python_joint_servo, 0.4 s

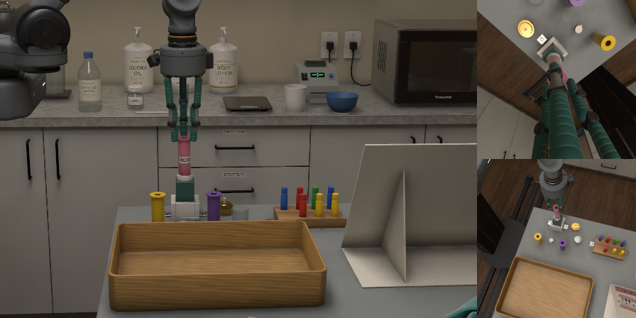R joints 35 -56 27 124 -9 33 13, 478 18 194, 1 0 -100, 0 -100 0, 32. Torso joints 909. Camera 460 -1724 629, 8 96 -27, 100 -8 1
arm.servo_j([0.609, -0.970, 0.474, 2.158, -0.162, 0.581, 0.222])
arm.gripper.move(0.032)
torso.move(0.909)

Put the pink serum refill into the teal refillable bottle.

arm.servo_j([0.613, -0.975, 0.529, 2.165, -0.144, 0.510, 0.242])
arm.gripper.move(0.022)
